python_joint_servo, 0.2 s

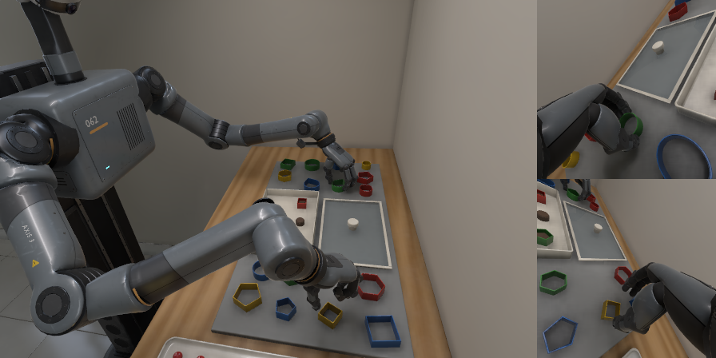R joints 33 35 -21 90 53 -70 -12, 660 -198 86, 1 -1 -100, 76 65 0, 50, tips 17 14 124, 27 80 125, 6 80 125, -13 40 66. L joints 26 30 -9 84 44 -68 -15, 661 290 36, 0 0 -100, -89 46 0, 40, tips 17 -17 123, 26 -74 124, 6 -74 124, -13 -40 64. Torso joints 667. Base. Camera 671 -593 606, -23 82 -53, 97 22 -9
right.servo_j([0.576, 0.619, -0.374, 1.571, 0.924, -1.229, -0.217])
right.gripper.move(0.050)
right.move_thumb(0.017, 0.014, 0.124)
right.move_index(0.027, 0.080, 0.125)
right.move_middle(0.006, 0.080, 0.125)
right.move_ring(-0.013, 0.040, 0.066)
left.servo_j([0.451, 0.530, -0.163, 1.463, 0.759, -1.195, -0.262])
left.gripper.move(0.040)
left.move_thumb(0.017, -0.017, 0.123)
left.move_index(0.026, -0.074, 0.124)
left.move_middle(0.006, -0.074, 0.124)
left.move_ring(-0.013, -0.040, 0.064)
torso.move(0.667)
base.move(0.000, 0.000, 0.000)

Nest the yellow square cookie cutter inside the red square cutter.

right.servo_j([0.579, 0.619, -0.374, 1.564, 0.938, -1.229, -0.240])
right.gripper.move(0.055)
right.move_thumb(0.017, 0.011, 0.124)
right.move_index(0.026, 0.083, 0.125)
right.move_middle(0.006, 0.082, 0.125)
left.servo_j([0.459, 0.541, -0.154, 1.490, 0.765, -1.226, -0.247])
left.gripper.move(0.025)
left.move_thumb(0.018, -0.028, 0.122)
left.move_index(0.026, -0.069, 0.124)
left.move_middle(0.006, -0.068, 0.123)
left.move_ring(-0.013, -0.040, 0.061)
